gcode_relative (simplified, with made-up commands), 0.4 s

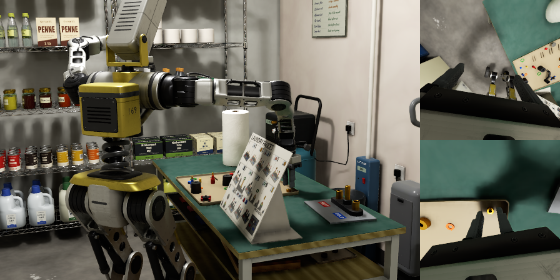R 455 -440 39, 6 -4 -100, -57 -82 0, 30. L 511 264 409, 0 0 -100, 2 -100 0, 110. Base. Camera -1357 -988 581, 88 43 -19, 44 -90 -2

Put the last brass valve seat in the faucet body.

T1 G91 G1 X-0.2 Y0.1 Z-2.2
